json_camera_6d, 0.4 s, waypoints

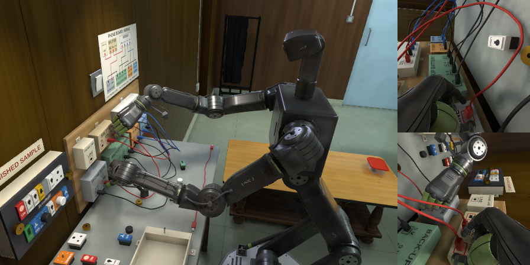R -330 4 1152, -74 57 37, -11 44 -89, 19, tips 15 23 125, 15 71 125, 7 44 74, -10 41 65, -22 40 59. L -352 193 1127, -75 50 44, -20 47 -86, 19, tips 15 -23 124, 15 -71 125, 7 -44 74, -10 -41 65, -22 -39 59. Base. Camera 794, 5 -88 -46
{"right": {"position": [-0.330, 0.004, 1.152], "rotation": [0.669, 0.694, 0.266, -0.107, 0.444, -0.890], "gripper": 0.019, "thumb": [0.015, 0.023, 0.125], "index": [0.015, 0.071, 0.125], "middle": [0.007, 0.044, 0.074], "ring": [-0.010, 0.041, 0.065], "little": [-0.022, 0.040, 0.059]}, "left": {"position": [-0.352, 0.193, 1.127], "rotation": [0.635, 0.731, 0.248, -0.199, 0.466, -0.862], "gripper": 0.019, "thumb": [0.015, -0.023, 0.124], "index": [0.015, -0.071, 0.125], "middle": [0.007, -0.044, 0.074], "ring": [-0.010, -0.041, 0.065], "little": [-0.022, -0.039, 0.059]}, "base": [0.000, 0.000, 0.000]}

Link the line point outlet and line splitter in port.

{"right": {"position": [-0.320, -0.001, 1.148], "rotation": [0.669, 0.694, 0.266, -0.107, 0.444, -0.889], "gripper": 0.019, "thumb": [0.015, 0.023, 0.125], "index": [0.015, 0.071, 0.125], "middle": [0.007, 0.044, 0.074], "ring": [-0.010, 0.040, 0.066], "little": [-0.021, 0.039, 0.060]}, "left": {"position": [-0.344, 0.189, 1.123], "rotation": [0.636, 0.731, 0.248, -0.199, 0.466, -0.862], "gripper": 0.019, "thumb": [0.015, -0.023, 0.124], "index": [0.015, -0.072, 0.125], "middle": [0.007, -0.044, 0.074], "ring": [-0.010, -0.040, 0.065], "little": [-0.022, -0.039, 0.059]}, "base": [0.000, 0.000, 0.000]}
